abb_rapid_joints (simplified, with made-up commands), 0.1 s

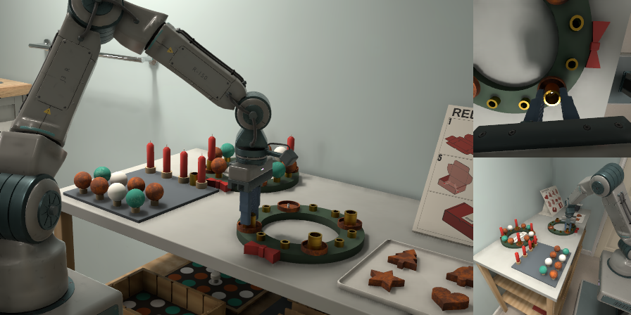R joints -21 34 -60 113 36 54 27, 469 -190 46, 0 -1 -100, -99 -11 0, 25. Torso joints 393. Base. Camera -449 -787 491, 79 55 -28, 58 -82 3
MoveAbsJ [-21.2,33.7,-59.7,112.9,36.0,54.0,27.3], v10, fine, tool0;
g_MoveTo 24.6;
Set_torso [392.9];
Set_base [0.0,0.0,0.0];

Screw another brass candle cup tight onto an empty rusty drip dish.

MoveAbsJ [-24.0,36.7,-64.5,113.1,40.5,56.1,45.0], v200, fine, tool0;
g_MoveTo 18.7;
